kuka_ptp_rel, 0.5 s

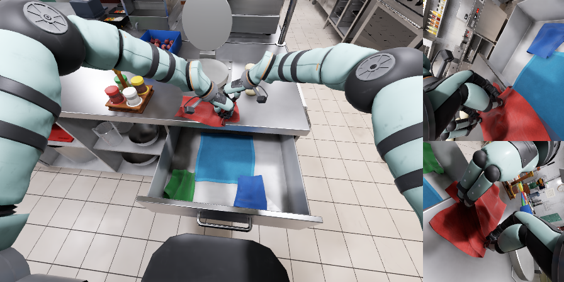R joints 108 24 -128 49 -5 40 75, 662 -10 884, 26 2 -97, 8 100 5, 0, tips 12 31 105, 16 42 105, 5 34 103. L joints 114 35 -125 79 -15 26 83, 578 10 886, 26 -1 -97, 6 100 1, 0, tips 14 -34 104, 17 -46 104, 5 -41 106. Torso joints 215. Base. Head 6 46. Camera 157 8 1326, 57 7 -82, 10 -100 -2

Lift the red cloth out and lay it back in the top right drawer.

R: PTP_REL {A1 -1.03, A2 -0.47, A3 0.32, A4 -1.27, A5 -0.20, A6 0.40, A7 -0.83}
L: PTP_REL {A1 -0.86, A2 -0.27, A3 0.14, A4 -0.75, A5 0.04, A6 -0.13, A7 -0.30}
